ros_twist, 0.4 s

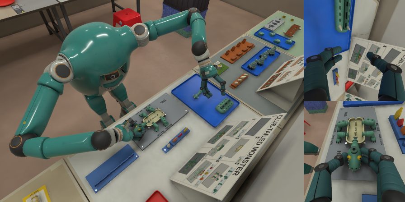R 466 -87 38, -7 77 -64, 100 6 -3, 29, tips 0 -24 145, 12 22 146, -12 22 147. L 611 291 131, 74 -11 -67, 68 10 73, 60, tips 0 39 145, 12 -38 146, -12 -38 146. Base. Camera 795 -324 777, -44 42 -79, 67 74 3

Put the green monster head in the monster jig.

right_twist: {linear: {x: 0.000, y: 0.000, z: 0.035}, angular: {x: 0.00, y: 0.00, z: 0.00}}
right_gripper: {position: 0.037}
right_thumb: {thumb_x: 0.000, thumb_y: -0.024, thumb_z: 0.003}
right_index: {index_x: 0.000, index_y: 0.021, index_z: 0.002}
right_middle: {middle_x: 0.000, middle_y: 0.020, middle_z: 0.002}
left_twist: {linear: {x: -0.071, y: 0.034, z: -0.017}, angular: {x: 0.08, y: 0.59, z: 0.00}}
left_gripper: {position: 0.036}
left_thumb: {thumb_x: 0.000, thumb_y: -0.027, thumb_z: -0.003}
left_index: {index_x: 0.000, index_y: 0.021, index_z: -0.002}
left_middle: {middle_x: 0.000, middle_y: 0.021, middle_z: -0.002}
cmd_vel: {linear: {x: 0.000, y: 0.000}, angular: {z: 0.000}}
